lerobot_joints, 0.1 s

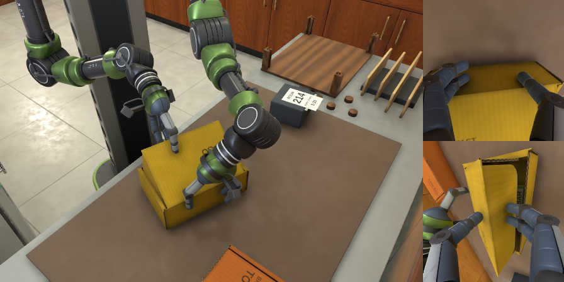R joints -33 -11 124 -42 -51 -140, 513 -55 155, 55 1 -83, -83 -1 -55, 36, tips 0 -26 144, 12 28 146, -12 28 146. L joints -14 40 51 48 -89 100, 649 -26 76, -10 -13 -99, -10 -99 14, 79, tips 0 49 146, 12 -47 147, -12 -47 147. Torso joints 614. Base. Camera 1080 -267 733, -63 36 -68, 50 87 0
{"right_j1.pos": -33.2, "right_j2.pos": -10.6, "right_j3.pos": 124.1, "right_j4.pos": -41.5, "right_j5.pos": -50.8, "right_j6.pos": -140.2, "right_grip.pos": 29, "right_thumb_x.pos": 0.0, "right_thumb_y.pos": -25.5, "right_thumb_z.pos": 144.2, "right_index_x.pos": 11.5, "right_index_y.pos": 27.9, "right_index_z.pos": 146.2, "right_middle_x.pos": -11.5, "right_middle_y.pos": 27.7, "right_middle_z.pos": 145.7, "left_j1.pos": -13.9, "left_j2.pos": 40.4, "left_j3.pos": 51.4, "left_j4.pos": 48.2, "left_j5.pos": -88.9, "left_j6.pos": 100.0, "left_grip.pos": 63, "left_thumb_x.pos": 0.0, "left_thumb_y.pos": 48.8, "left_thumb_z.pos": 145.7, "left_index_x.pos": 11.5, "left_index_y.pos": -47.5, "left_index_z.pos": 146.6, "left_middle_x.pos": -11.5, "left_middle_y.pos": -47.5, "left_middle_z.pos": 146.6, "t1.pos": 614.2, "forward.pos": 0.0, "left.pos": 0.0, "turn_left.pos": 0.0}

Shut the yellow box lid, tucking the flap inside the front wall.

{"right_j1.pos": -35.3, "right_j2.pos": -13.9, "right_j3.pos": 121.1, "right_j4.pos": -56.1, "right_j5.pos": -42.5, "right_j6.pos": -126.9, "right_grip.pos": 27, "right_thumb_x.pos": 0.0, "right_thumb_y.pos": -25.2, "right_thumb_z.pos": 143.8, "right_index_x.pos": 11.5, "right_index_y.pos": 25.6, "right_index_z.pos": 146.2, "right_middle_x.pos": -11.5, "right_middle_y.pos": 25.6, "right_middle_z.pos": 145.8, "left_j1.pos": -13.9, "left_j2.pos": 40.4, "left_j3.pos": 51.3, "left_j4.pos": 48.2, "left_j5.pos": -89.0, "left_j6.pos": 99.9, "left_grip.pos": 63, "left_thumb_x.pos": 0.0, "left_thumb_y.pos": 48.8, "left_thumb_z.pos": 145.7, "left_index_x.pos": 11.5, "left_index_y.pos": -47.8, "left_index_z.pos": 146.6, "left_middle_x.pos": -11.5, "left_middle_y.pos": -47.5, "left_middle_z.pos": 146.2, "t1.pos": 614.2, "forward.pos": 0.0, "left.pos": 0.0, "turn_left.pos": 0.0}
